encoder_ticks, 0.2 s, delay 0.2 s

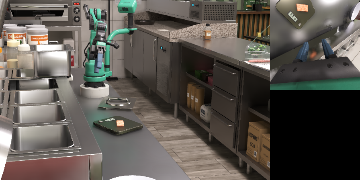R joints 50 14 98 -8 55 87, 277 -358 226, 28 -52 -81, 63 -53 56, 35. Camera 1212 -1670 543, -49 84 -24, 86 51 2
2612,2213,3162,1951,2669,3037,35

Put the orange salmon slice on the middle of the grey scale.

2633,2123,3096,1928,2621,3229,35
